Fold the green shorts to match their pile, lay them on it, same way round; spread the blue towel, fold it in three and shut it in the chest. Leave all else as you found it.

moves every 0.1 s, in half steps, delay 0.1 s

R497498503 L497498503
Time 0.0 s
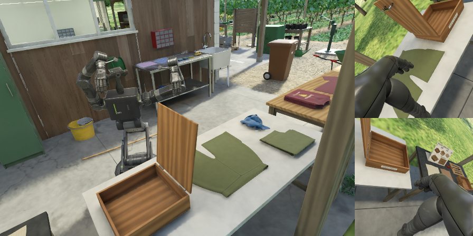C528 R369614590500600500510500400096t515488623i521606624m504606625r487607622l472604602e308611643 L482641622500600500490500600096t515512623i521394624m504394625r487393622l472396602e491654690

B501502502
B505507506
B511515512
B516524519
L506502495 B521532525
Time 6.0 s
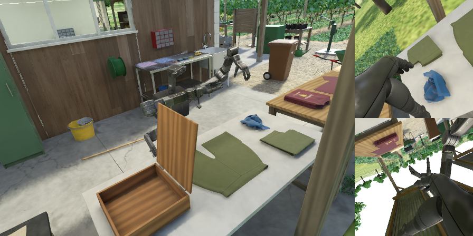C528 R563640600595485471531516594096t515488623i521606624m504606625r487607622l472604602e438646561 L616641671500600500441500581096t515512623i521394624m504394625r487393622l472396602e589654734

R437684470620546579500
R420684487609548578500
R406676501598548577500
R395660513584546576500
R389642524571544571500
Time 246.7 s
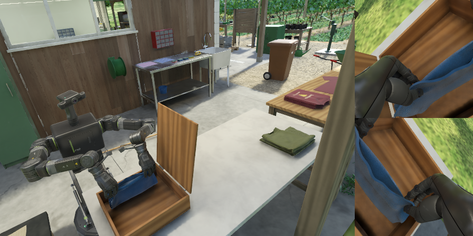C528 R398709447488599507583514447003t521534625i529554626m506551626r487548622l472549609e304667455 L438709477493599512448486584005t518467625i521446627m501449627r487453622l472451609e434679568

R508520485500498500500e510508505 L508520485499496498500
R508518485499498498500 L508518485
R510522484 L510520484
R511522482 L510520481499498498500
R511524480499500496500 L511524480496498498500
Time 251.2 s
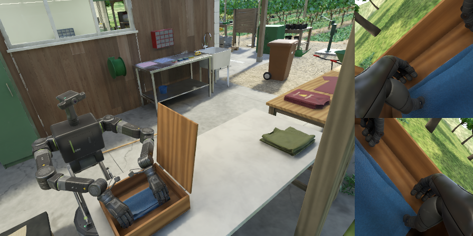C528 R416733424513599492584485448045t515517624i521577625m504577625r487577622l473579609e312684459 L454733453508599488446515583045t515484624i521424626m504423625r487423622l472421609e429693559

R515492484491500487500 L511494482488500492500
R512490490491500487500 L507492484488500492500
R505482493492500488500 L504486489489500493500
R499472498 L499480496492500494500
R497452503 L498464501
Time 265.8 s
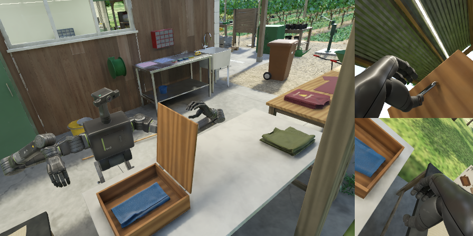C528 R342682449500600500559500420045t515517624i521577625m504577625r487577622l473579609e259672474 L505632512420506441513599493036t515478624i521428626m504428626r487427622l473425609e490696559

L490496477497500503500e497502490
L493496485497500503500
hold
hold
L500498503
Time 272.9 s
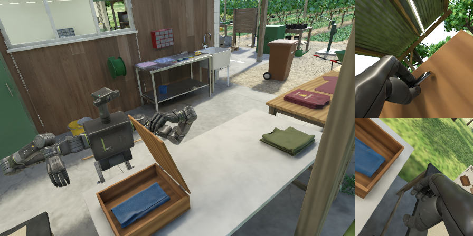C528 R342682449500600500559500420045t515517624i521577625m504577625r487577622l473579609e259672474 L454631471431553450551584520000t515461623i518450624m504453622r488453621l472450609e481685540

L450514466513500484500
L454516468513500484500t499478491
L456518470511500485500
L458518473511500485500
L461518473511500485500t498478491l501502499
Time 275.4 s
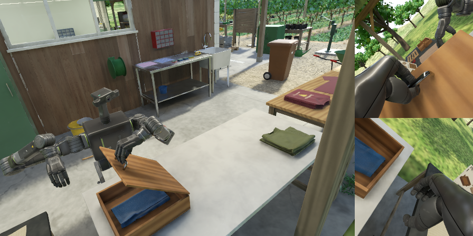C528 R342682449500600500559500420045t515517624i521577625m504577625r487577622l473579609e259672474 L419656446464590474580544541000t514460624i517449625m504452623r487453621l471450609e465673523

L466544476513500484500t498480491i503515494
L468546478513500484500m500502499
L469548479511498485500
L470548481511498485500i503516493r501501500
L472550482513498484500t497480491
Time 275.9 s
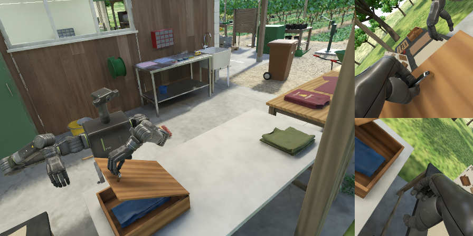C528 R342682449500600500559500420045t515517624i521577625m504577625r487577622l473579609e259672474 L411667440476596483585529544000t514460623i517449625m504452623r487452621l471450609e457672518

L474552482513500484500e467494483
L476554484513500484500r500502499e470486484
L477554485513500484500e472484489
L480552489511498485500e475484490
L482550489511498485500e474486494
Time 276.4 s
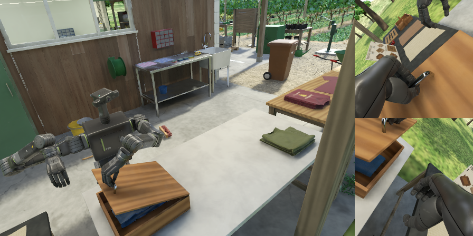C528 R342682449500600500559500420045t515517624i521577625m504577625r487577622l473579609e259672474 L405680436489599493588513546000t514460623i517449625m504452623r487453621l470450609e450669514

L485548492510498487500e474488491
L486546493510500487500e471486491
L489542493508500488500e471488491
L492538497508498488500e471488488
L493534498508498491500e475490495
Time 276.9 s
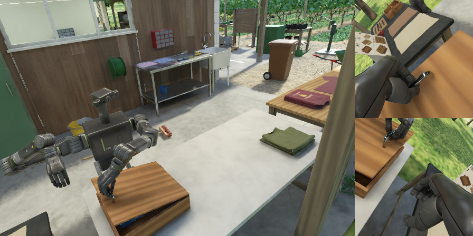C528 R342682449500600500559500420045t515517624i521577625m504577625r487577622l473579609e259672474 L401691433500600500589500546000t513460623i517449625m504452623r487453621l470450609e444666512

L494532500506498492500e475490490
L497528500505500493500t497481492r500501500l503504499e477492491
L498524501505498493500e479496494
L498520501505498493500e479496497
L500516503l503505498e485498495
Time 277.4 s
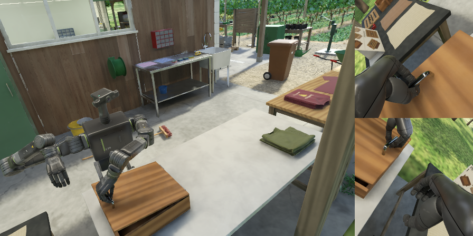C528 R342682449500600500559500420045t515517624i521577625m504577625r487577622l473579609e259672474 L400698432507600505588492546000t513460623i517449625m504452623r487453622l470450610e439664511

L503514503503500497500e484504493
L503512503503500497500e484506493
L503512503505498496500e480504496
L503512503
L503510503503498497500
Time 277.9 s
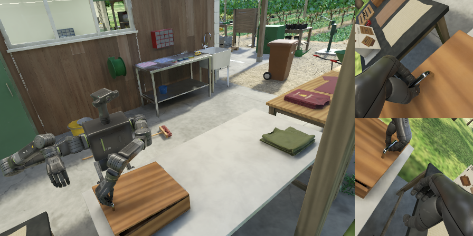C528 R342682449500600500559500420045t515517624i521577625m504577625r487577622l473579609e259672474 L399702431510599508588488545000t513460624i517449625m504452623r487453622l470450609e436665510

L504510505
L504508505503498497500
L504510505
L503508503502498496500
L504508505
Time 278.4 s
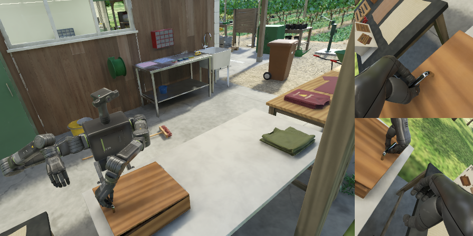C528 R342682449500600500559500420045t515517624i521577625m504577625r487577622l473579609e259672474 L399705431512599509588485545000t513460624i517449625m504452623r487453622l470450609e434666509

L504506505502498496500
L504506505
L504508505502498499500
L504508505502498499500
L504506505
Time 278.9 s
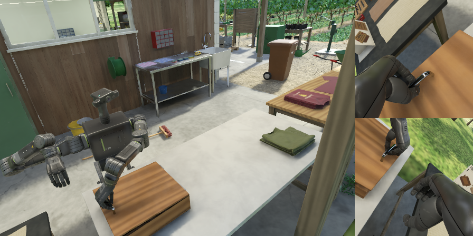C528 R342682449500600500559500420045t515517624i521577625m504577625r487577622l473579609e259672474 L398707431514598510588482545000t513460624i517449625m504452623r487453622l470450609e432667508

L504506505503498497500
L504504505
L504506505
L504504505502498499500
L504504505
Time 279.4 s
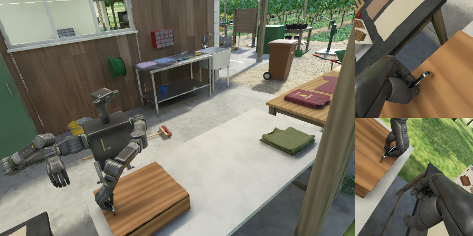C528 R342682449500600500559500420045t515517624i521577625m504577625r487577622l473579609e259672474 L398709431516598512587480545000t513460624i517449625m504452623r487453622l470450609e430668508

L504502505502498499500
L504502505
hold
L505498506500498500500
hold
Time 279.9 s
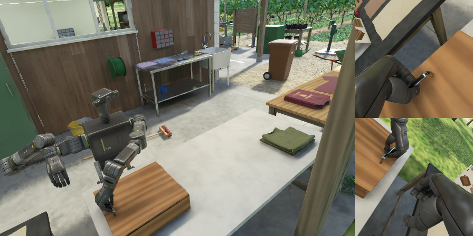C528 R342682449500600500559500420045t515517624i521577625m504577625r487577622l473579609e259672474 L398710431517598513587479544000t513460624i517449625m504452623r487453622l470450609e428668507

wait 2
L504498505
L504500505
hold
L504500505
L504500505
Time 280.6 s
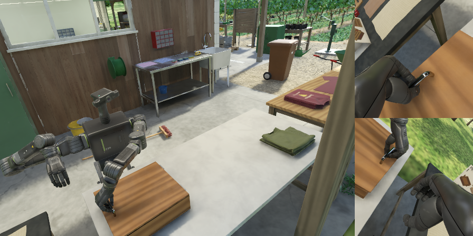C528 R342682449500600500559500420045t515517624i521577625m504577625r487577622l473579609e259672474 L398711431517598513587479544000t513460624i517449625m504452623r487453622l470450609e428668507

L503502503
L501502504
L501502504
Lt498481492l504505498
L501504504i503514494r501503499l503505498
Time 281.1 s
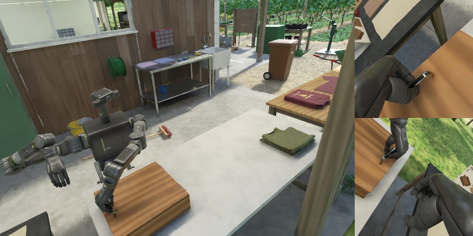C528 R342682449500600500559500420045t515517624i521577625m504577625r487577622l473579609e259672474 L398711431517598513587479545000t513460624i517450625m504452623r487453621l470451609e428669507

L501504504
L501504504i500510496
L501498504i496501500
hold
Lt499483493i498507497l503504498
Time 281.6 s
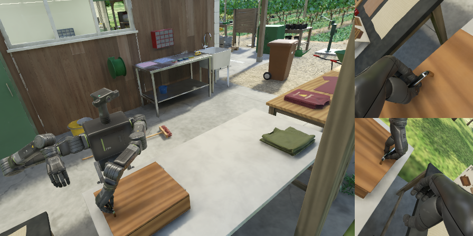C528 R342682449500600500559500420045t515517624i521577625m504577625r487577622l473579609e259672474 L398713431517598513587479545000t513458623i522449626m504451623r488456620l471452609e428670507

Lt499484494i498511496l503504498
Li498510496
Lt499492497i499505498m500502499l501502499
Lt500499500i501500500m500499500l500499500
L500494503t500500499i501498500r500499500
Lt500501499i500498500m500498500r500498500l500498500
Lt499501499i500498499m500497500r500497500l500498500
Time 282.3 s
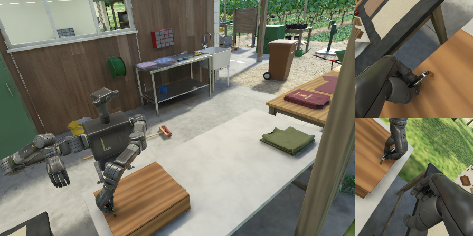C528 R342682449500600500559500420045t515517624i521577625m504577625r487577622l473579609e259672474 L398712430517598513587479545000t513460623i522449626m504450623r488456620l471451609e428670507

L500494506t499502500i500497500m500497500r500496500l500498500
L500494506t500510501i500487501m500489501r500491500l501491500
L501494504t502518501i499487500m500488501r499480501l500483501
L503494503t502521501i499485500m500484502r500476502l500477501
Li499485499m500483501r500484501l499485501
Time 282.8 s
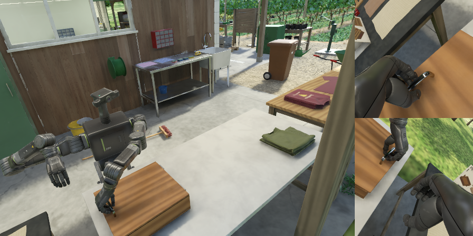C528 R342682449500600500559500420045t515517624i521577625m504577625r487577622l473579609e259672474 L398712430517598513587479545022t514474624i522436625m504438624r487439621l471437610e428669507

L501490504t501506500i500489500r500490500l501489500
L500482506497500503500r500493500l501494499
L500474506495498504500r500495500
L502470506495498504500
L502468506495498504500
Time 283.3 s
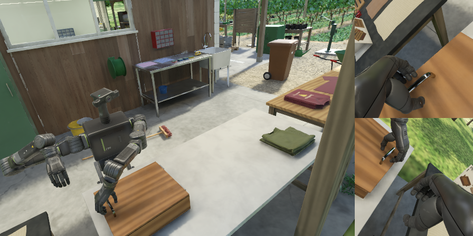C528 R342682449500600500559500420045t515517624i521577625m504577625r487577622l473579609e259672474 L398708430515598511587481546046t515484624i521423625m504423625r488423622l472421609e430668508

L501464507495498504500
L502462509494498505500
L503460510494496505500e525478510
L502460511494496505500
L502458511494496505500
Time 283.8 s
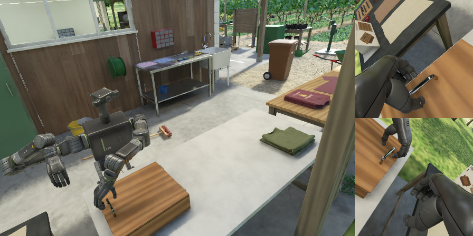C528 R342682449500600500559500420045t515517624i521577625m504577625r487577622l473579609e259672474 L398700431512599508586486549046t515484624i521423625m504423625r488423622l472421609e436663510

L502458514491494505500
L504456520488486508500
L507456533487480509500
L509454545487478509500
L511452556487480509500e582466556
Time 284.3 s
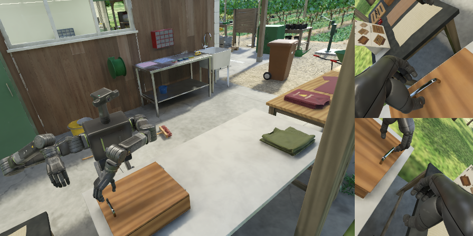C528 R342682449500600500559500420045t515517624i521577625m504577625r487577622l473579609e259672474 L399691435506600500582495558046t515484624i521423625m504423625r488423622l472421609e450659517

L511454565487478509500e578462560
L512456572487478509500
L513458576487478509500
L515460576487478509500
L515464576487478509500
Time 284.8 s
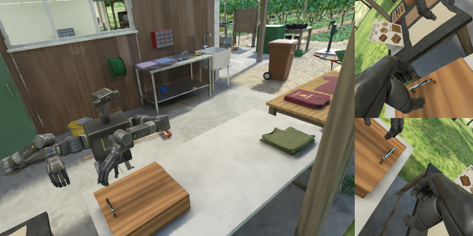C528 R342682449500600500559500420045t515517624i521577625m504577625r487577622l473579609e259672474 L401681450500599489570508571046t515484624i521423625m504423625r488423622l472421609e468651533

L516470574488476508500
L519472571491472505500
L520474570494470502500
L521474571494470502500e520458570
L524476571494470502500
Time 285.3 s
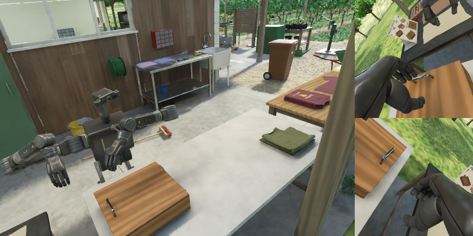C528 R342682449500600500559500420045t515517624i521577625m504577625r487577622l473579609e259673474 L405674466499598480553517583046t515484624i521423625m504423625r488423622l472421609e477643549

L526478570494470502500
L529480570496470501500
L530482569497472503500
L529484567497474503500
L529486565497474503500
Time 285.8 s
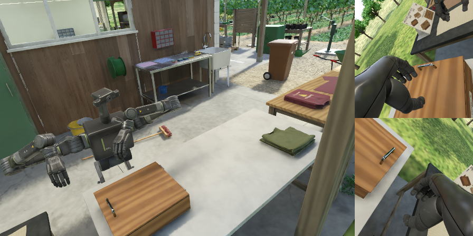C528 R342682449500600500559500420045t515517624i521577625m504577625r487577622l473579609e259672474 L412670482502597476531522592046t515484624i521423625m504423625r488423622l472421609e481638565

L528488563496476501500
L527488559496478501500e507488560
L527490556496480501500
L525492550498482501500
L520496541498486501500
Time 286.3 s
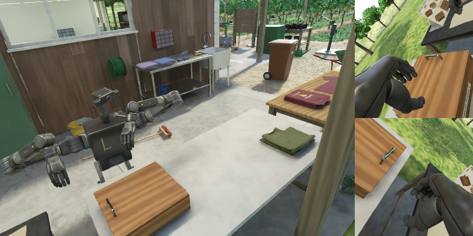C528 R342682449500600500559500420045t515517624i521577625m504577625r487577622l473579609e259672474 L418667495506596473514526596046t515484624i521423625m504423625r488423622l472421609e483637579

hold
hold
hold
hold
hold
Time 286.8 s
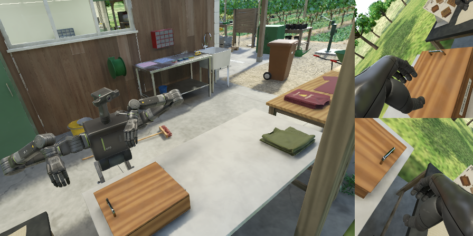C528 R342682449500600500559500420045t515517624i521577625m504577625r487577622l473579609e259672474 L420667499506596473509526596046t515484624i521423625m504423625r488423622l472421609e484637581

L504498502
hold
hold
hold
hold
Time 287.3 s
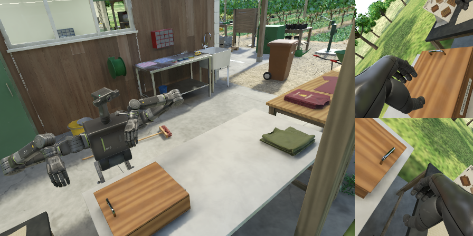C528 R342682449500600500559500420045t515517624i521577625m504577625r487577622l473579609e259672474 L420667499506596473509526596046t515484624i521423625m504423625r488423622l472421609e484637581

hold
hold
hold
hold
hold
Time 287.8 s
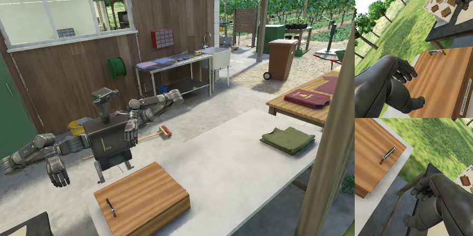C528 R342682449500600500559500420045t515517624i521577625m504577625r487577622l473579609e259672474 L420667499506596473509526596046t515484624i521423625m504423625r488423622l472421609e484637581

done
